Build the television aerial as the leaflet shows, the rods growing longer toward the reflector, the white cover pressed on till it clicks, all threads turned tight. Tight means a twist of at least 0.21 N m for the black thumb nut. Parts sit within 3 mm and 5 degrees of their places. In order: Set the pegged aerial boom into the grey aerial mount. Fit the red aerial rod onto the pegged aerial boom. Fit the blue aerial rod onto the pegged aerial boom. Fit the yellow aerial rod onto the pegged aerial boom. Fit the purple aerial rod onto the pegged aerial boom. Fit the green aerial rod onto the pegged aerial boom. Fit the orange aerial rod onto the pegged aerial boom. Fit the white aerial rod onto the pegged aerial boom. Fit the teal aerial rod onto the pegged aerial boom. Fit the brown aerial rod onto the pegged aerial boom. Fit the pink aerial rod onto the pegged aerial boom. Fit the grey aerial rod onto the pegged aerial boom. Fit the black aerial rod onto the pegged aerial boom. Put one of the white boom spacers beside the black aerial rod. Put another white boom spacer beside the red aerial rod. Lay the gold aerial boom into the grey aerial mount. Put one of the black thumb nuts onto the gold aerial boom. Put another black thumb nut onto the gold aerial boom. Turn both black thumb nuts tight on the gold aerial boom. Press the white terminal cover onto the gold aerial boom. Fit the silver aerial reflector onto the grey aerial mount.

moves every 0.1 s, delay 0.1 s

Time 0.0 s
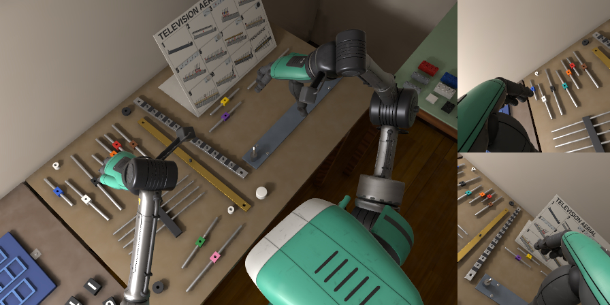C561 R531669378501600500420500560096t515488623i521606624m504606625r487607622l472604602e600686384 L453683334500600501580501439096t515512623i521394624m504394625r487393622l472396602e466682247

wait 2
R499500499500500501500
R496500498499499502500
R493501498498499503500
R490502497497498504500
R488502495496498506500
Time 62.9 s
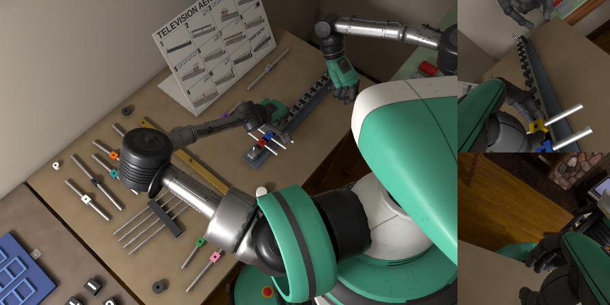C561 R585729429499600499556499417028t515525624i524568625m506568625r490540566l478539560e632658403 L537742406508599509437512423013t514467624i523440626m506439625r490457556l478458551e461659334

R500498500t500500501m500500501r500501500 Lt500501500i500499500m500499500
R499497500t500504500i499498500m500498500r500500499 Lt500501500i500499500m500499500
R491494500t500499500i500500501m500501500r500500501 L500501500t500502500i500498500m500498500
R481491500500501500500i500501500 L500498499t500503500i500498500m500498500
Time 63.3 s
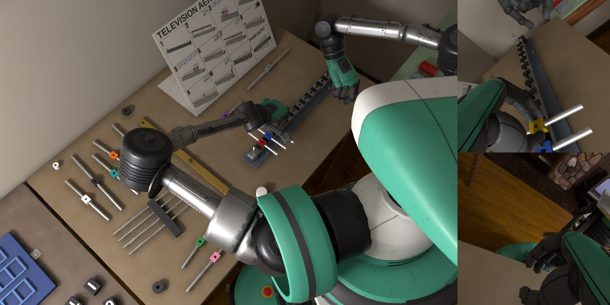C561 R585729429499600499556499417026t515527624i523567625m506567625r490541566l478539560e632658403 L538742407508599509437512423015t513468624i523439626m506437626r490457556l478458551e461659334

R467493500500507500500m500501500 L500495499t500505500i500496499m500496499
R458498499500514500500 L499491500t501506500i500497500m500497500
R456503498500524499500 L499487500m500499500
R460507498500532499500e476511498 L499484500i500499500r500500501l500500501
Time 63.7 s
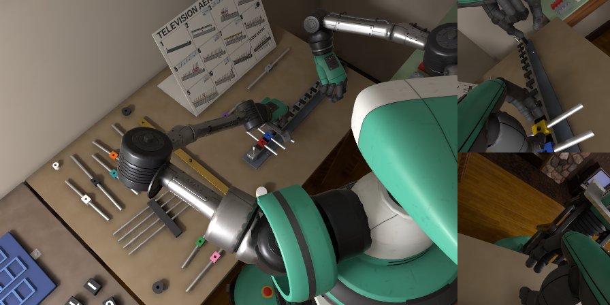C561 R573726429499600498548499412027t515526624i523568625m506568625r490540566l478539560e623660403 L538740406508599509437512423023t513472624i524435625m506433625r490457556l478458551e461658334

R465508499500537500500e486510499 L495482499t501500500i500499500r500502504l500502504e497484495
R468508500500538500500e495509500 L486482497t501499501r500501503l500501503e495484487
R470507500500538500500e502508500 L469483495500499500500r500502506l501502505e487491473
R471508498500538500500e509506501 L454487492t500499500l500500503e479506460
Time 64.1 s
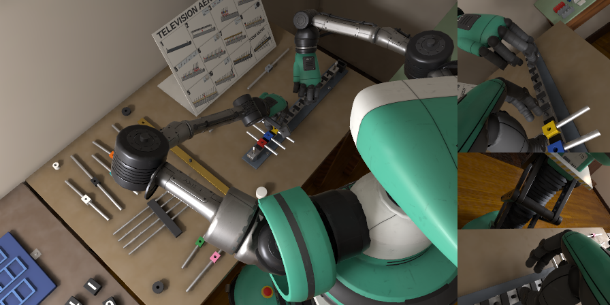C561 R560729428499600498509498400027t515526624i523568625m506568625r490540567l478539560e615664402 L536734406508599509437512423026t514474624i524434626m506434625r490458558l478459553e460652331

R472507498501538500500e515502502 L442489490500498500500t500499500r500500504l500500503e478512452
R473507499501538500500e518501502 L437493488499498501500r500500502l500500502
R474507499500538500500e518500502 L435494488499497502500r500500502
R474506499500539501500e519498502 L435494489499497502500r500500502
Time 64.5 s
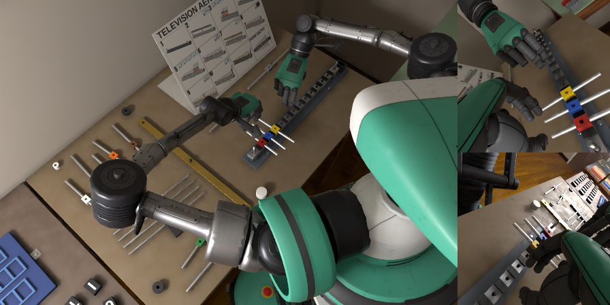C561 R548732428499600498458498409027t515526624i523568625m506568625r490540567l478539560e619666403 L516729403508599509439512421024t515473624i524433626m506434625r490459563l478460557e452655313

R475507499500539501500e518495502 L434495490499497501500r500500502l501500501
R474506499500538501500 L434494490499497501500
R474507499500538500500 L434495489499497501500l501501501
R473507499501538500500 L435494490499497502500
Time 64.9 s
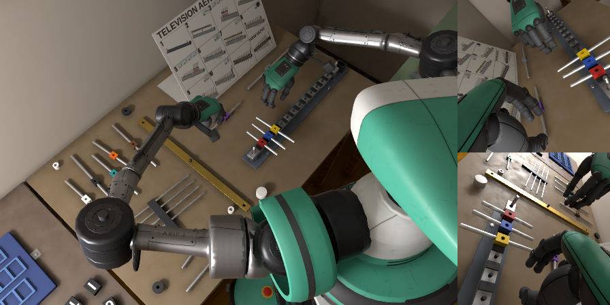C561 R536735428498600498414497449027t515526624i523568625m506568625r490540567l478539560e625664403 L486727398506599509443510418024t515473625i524433626m506434625r490459566l479460559e449659297

R473507499501539500500e492475499 L439495492
R471508498501539501500e477463496 L446495495499499501500
R470508498501538501500e455451489 L459497499
R471509498500536500500e437448478 L473499503e500502504
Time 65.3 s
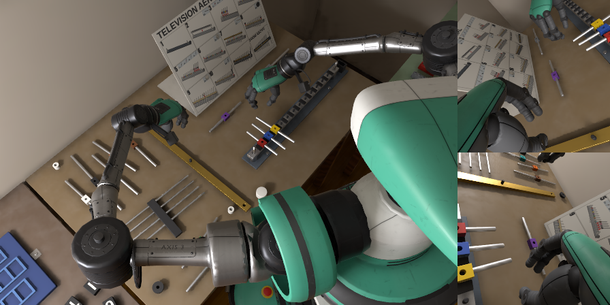C561 R525738428497600500400497499027t515526624i523568625m506568625r490540567l478539560e621655403 L462724394504600508446509417024t515473625i524433626m506434625r490460566l479461559e449661291

R479506501501528500500e442460475 L487499503e500499504
R487503502501519500500e460477480 Le500496502
R492503501501513500500e478491488
R492503501501511500500e483498492 L502499501
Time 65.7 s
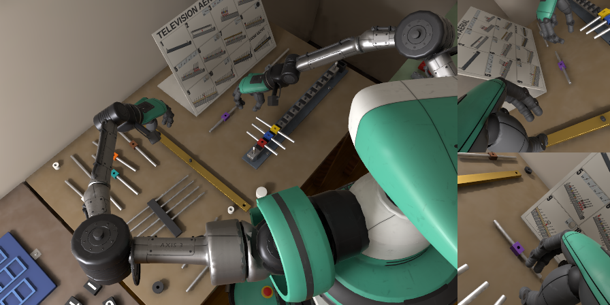C561 R515740427497600500406497535027t515526624i523568625m506568625r490540567l478539560e601641395 L454724395504600507446508416024t515473625i524433626m506434625r490460566l479461559e449661292

R491503501501511500500e485500493
R489501501501511500500e485500493
R487503501501511500500e486504494 L499501499
R477505501501513501500e484516496 Le500498500
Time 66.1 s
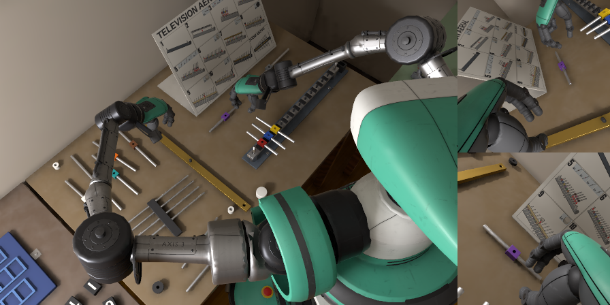C561 R512742427497600501414497551027t515526624i523568625m506568625r490540567l478539560e595641392 L455724395504600507446508416024t515473625i524433626m506434625r490460566l479461559e449661292

R468513499501515501500e482531498
R468514499501511500500e484536499
R476513500500505500500e490533500
R487508500e497519500
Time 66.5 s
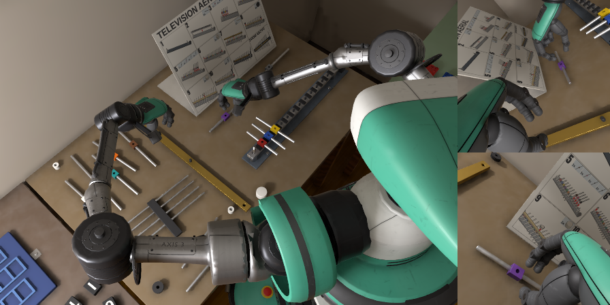C561 R501746427496600502424496565027t515526624i523568625m506568625r490540567l478539560e588651391 L454724395504600507446508416024t515473625i524433626m506434625r490460566l479461559e449660292

hold
hold
hold
hold
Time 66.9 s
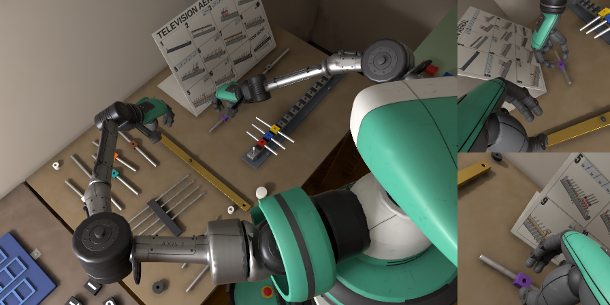C561 R497748427496600502424496565027t515526624i523568625m506568625r490540567l478539560e587656391 L454724395504600507446508416024t515473625i524433626m506434625r490460566l479461559e449660292

hold
hold
R499500500
hold
hold
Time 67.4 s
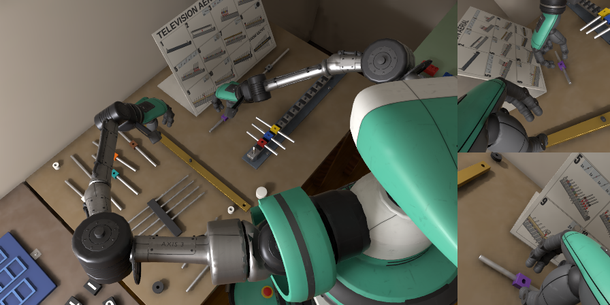C561 R497748427496600502424495565027t515526624i523568625m506568625r490540567l478539560e587656391 L454724395504600507446508416024t515473625i524433626m506434625r490460566l479461559e449660292

hold
R500506501e502509502
R500512501e503516503
R501515501e503519503
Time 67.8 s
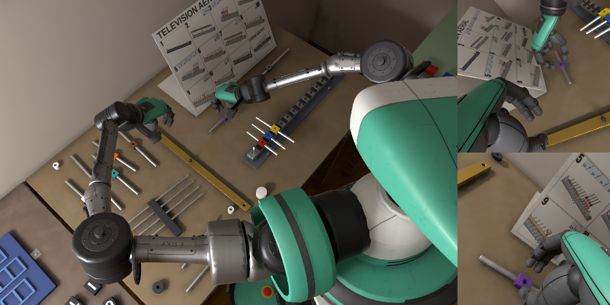C561 R497748427496600503424495565027t515526624i523568625m506568625r490540567l478539560e587657391 L454724395504600507446508416024t515473625i524433626m506434625r490460566l479461559e449660292

R500513501e502515501
R500508500501500500500e500509500
hold
hold
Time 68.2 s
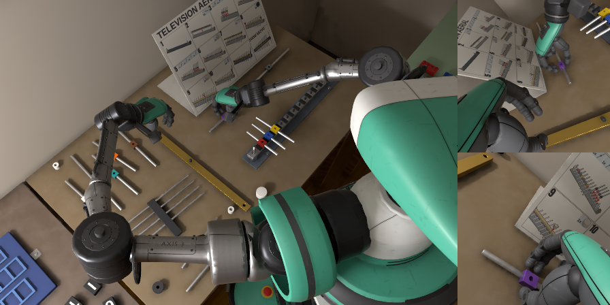C561 R497754427496600503424495565027t515526624i523568625m506568625r490540567l478539560e588663392 L454724395504600507446508416024t515473625i524433626m506434625r490460566l479461559e449660292

hold
hold
Rt500502500i500499500m500498500 L506501491t500501500i500499500m500498500
Rt500507500i500493500m500492500e503505502 L512504480500501500500
Rt500506500m500495500 L516508466500506500500
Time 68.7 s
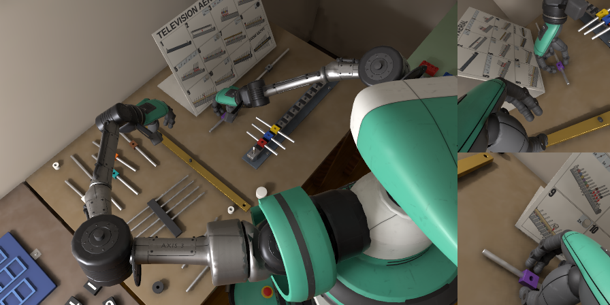C561 R497754427496600503424495565027t515526624i523568625m506568625r490540567l478539560e588663392 L455724394504600507446508416025t515473625i524433626m506433625r490460566l479461559e449660291

Rt500505499i500499499m500499499r500500499l501500499 L518511456500514500500t500501500
Rt501511497i500496499m500496498r500500497l501500497 L518513450499525500500
R500499501t502517495i499494498m500493497 L518514449499533500500
R502491500r500500497l501500497e506496504 L517513452499537500500
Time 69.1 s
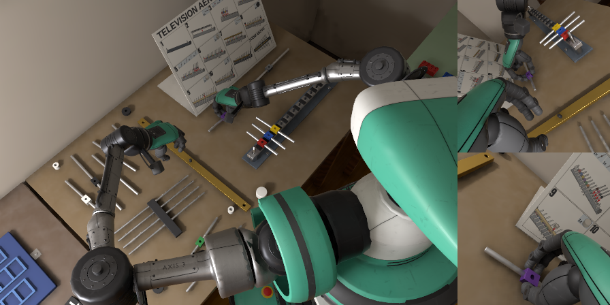C561 R497754427496600503424495565014t515533623i524563625m506563624r490540565l479539558e589664392 L463729375504600506427507432027t515474625i524432626m506432625r490460566l479461559e451663279

R505480499500499500500t501513496i499493498m499493498r500500497l501500497e515492509 L516513455499538501500
R509468498500491500500r500500497e526489514 L515512458498538501500
R512463496499482500500r500500497l500500498e536491516 L515512458498538501500
R517464495499473500500m500493497r500500497l500500498e543499517 L515511458499538501500
